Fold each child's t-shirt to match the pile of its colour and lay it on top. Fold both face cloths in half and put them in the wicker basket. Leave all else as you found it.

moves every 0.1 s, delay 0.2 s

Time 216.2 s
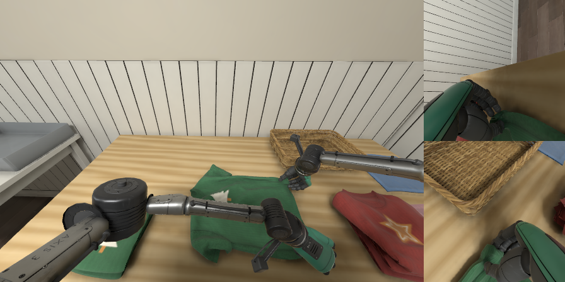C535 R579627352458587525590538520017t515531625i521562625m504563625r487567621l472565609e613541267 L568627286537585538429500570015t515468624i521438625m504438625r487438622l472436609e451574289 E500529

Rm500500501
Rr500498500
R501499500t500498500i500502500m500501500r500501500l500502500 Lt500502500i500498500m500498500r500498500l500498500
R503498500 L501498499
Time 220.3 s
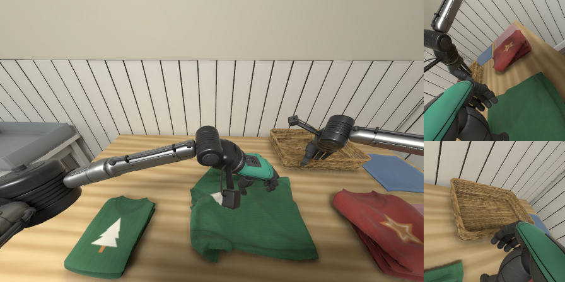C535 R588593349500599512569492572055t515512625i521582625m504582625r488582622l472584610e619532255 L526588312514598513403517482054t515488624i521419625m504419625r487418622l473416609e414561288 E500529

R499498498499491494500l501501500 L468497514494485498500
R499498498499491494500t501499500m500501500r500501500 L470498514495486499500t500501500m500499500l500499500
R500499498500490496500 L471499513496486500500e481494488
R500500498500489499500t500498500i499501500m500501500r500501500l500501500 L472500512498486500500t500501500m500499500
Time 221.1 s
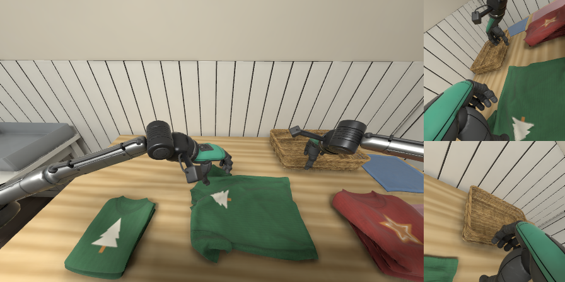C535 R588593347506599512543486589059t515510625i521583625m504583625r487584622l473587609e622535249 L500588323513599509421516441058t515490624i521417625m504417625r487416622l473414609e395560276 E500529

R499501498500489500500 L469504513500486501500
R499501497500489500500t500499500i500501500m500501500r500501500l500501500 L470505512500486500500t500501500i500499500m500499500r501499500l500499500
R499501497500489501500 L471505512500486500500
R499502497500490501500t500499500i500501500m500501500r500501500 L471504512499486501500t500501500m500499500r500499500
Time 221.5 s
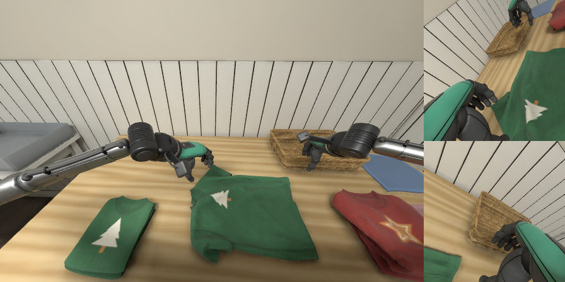C535 R588594346504599514527486595060t515509625i521584625m504584625r487585622l473587609e624537244 L486590329511599512435516426060t515491624i521416625m504416625r487415622l473413609e389559269 E500529

R499501498500490500500 L472504512499486501500r500499500
R498501498500489500500t500499500i500501500m500501500 L474505512500486501500t500501500i500499500
R498501498500489500500 L476505511500486501500r500499500e494496493
R499501498500489500500t500499500i500501500m500501500r500501500l500501500 L477505509500486501500t500501500m501499500r500499500l500499500
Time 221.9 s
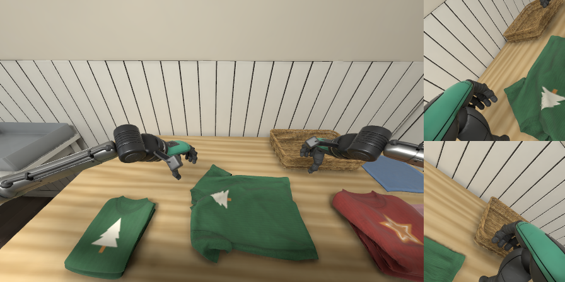C535 R587594345502599514512486598062t515509625i521585625m504585625r487586622l473588609e625539241 L474592335507599513452515414061t515491624i522415625m503415625r488414622l473412609e385559265 E500529

R499501498500489500500 L479504508500486500500
R500501498500489500500t500499500i500501500m500501500r500501500 L481504508500486500500t500501500i499499500m500499500r500499500
R500501499501489500500 L484502507500486501500m500499500
R500501499501490500500 L487501506500487501500i500499500
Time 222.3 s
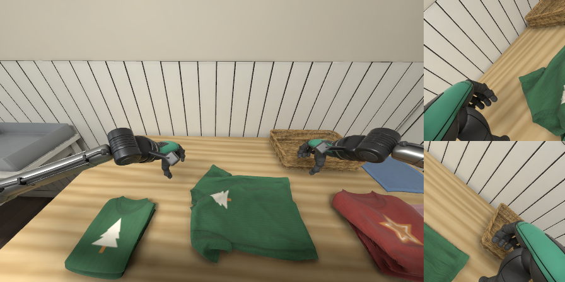C535 R586595345500599514495486599063t515508625i521586625m504586625r487586622l472589609e626540238 L465595339505599514471514405063t515492624i521415625m504414625r488413622l473411609e383558263 E500529

R500500499500494500500 L493501503500492500500
L498500501500497500500
hold
L500500500
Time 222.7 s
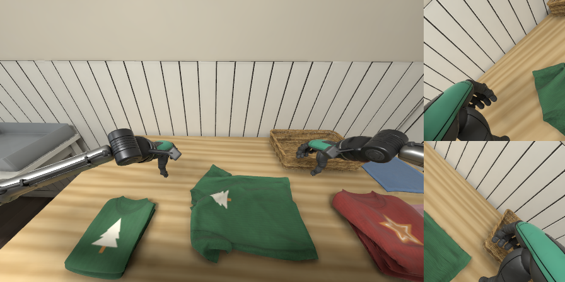C535 R586596344498599514485486598064t515508625i521586625m504586625r487587622l472589609e626541237 L461595340502599514484514402064t515492624i521414625m504414625r488413622l473411609e383559263 E500529

E500503
R500500500 E500519
E500545
E500569
E500575
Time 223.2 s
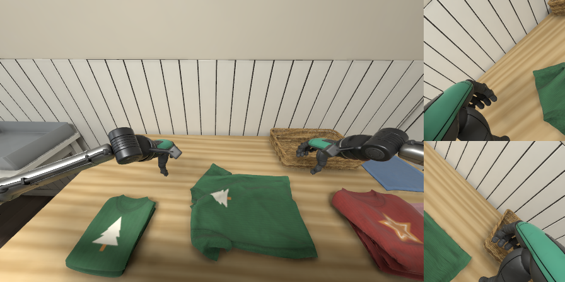C537 R586595344498599514485486598064t515508625i521586625m504586625r487587622l472589609e626540237 L461594341502599514484514402064t515492624i521414625m504414625r488413622l473411609e384558263 E500531

E500558
hold
hold
hold
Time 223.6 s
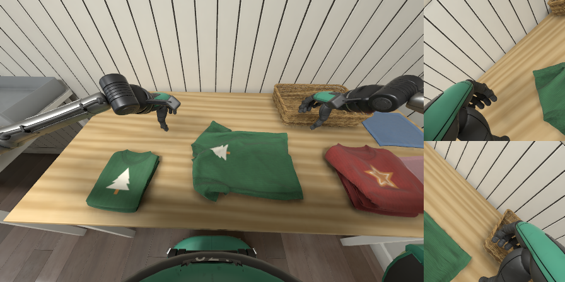C554 R586588347498599514485486598064t515508625i521586625m504586625r487587622l472589609e626533240 L461588343502599514484514402064t515492624i521414625m504414625r488413622l473411609e384552265 E500547

hold
hold
hold
R498504501499502500500 L505504502499499500500
R495509502498503500500 L511509504498498501500
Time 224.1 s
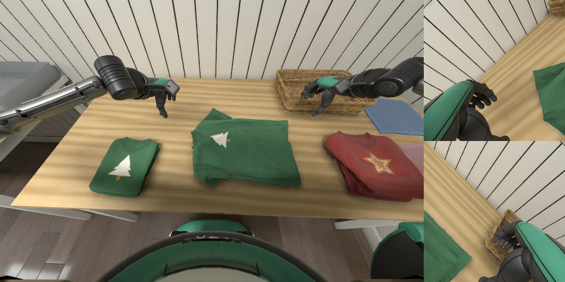C555 R586588347498599514485486598064t515508625i521586625m504586625r487587622l472589609e626533240 L461587343502599514484514402064t515492624i521414625m504414625r488413622l473411609e384551266 E500549

R493513504497504500500 L516513506497498501500
R493515505497504500500 L519515508497498500500
R492518505498504500500 L521517509498498500500
R490519505498504500500i500499500 L523519509498498500500
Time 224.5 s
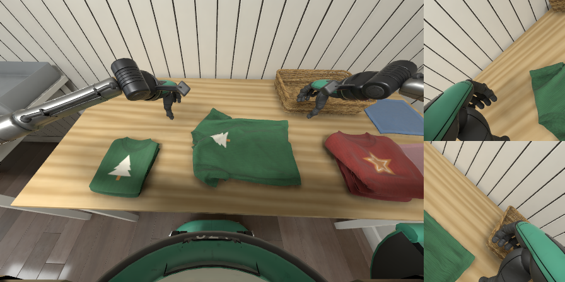C555 R584593348499599510491490599064t515508625i521586625m504586625r487587622l472589609e625531245 L467592346501599510487510401064t515492624i521414625m504414625r488413622l473411609e389555272 E500549

R489520504498504500500l500501500 L524520509498498500500e522509518
R490521505498504500500 L524521509498498501500
R491521505498503500500 L524521509498498500500
R491521504498503500500t500499500l500499500 L523520508498498500500t500499500i500501500r500501500l500501500
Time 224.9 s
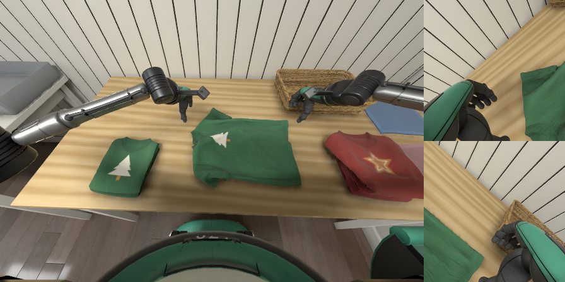C555 R580601351500600508497492600064t515508625i521586625m504586625r487587622l472589609e622531252 L477601349500600507489507401064t515492624i521414625m504414625r488413622l473411609e399559280 E500549

R492520504498504500500t500501500m500499500l499502499 L520520507m500501500
R493519503498504500500 L518520506499498500500
R495518502497504500500t500501500l499503499 L514518504498498500500
R497517501497504500500 L509516503498498500500
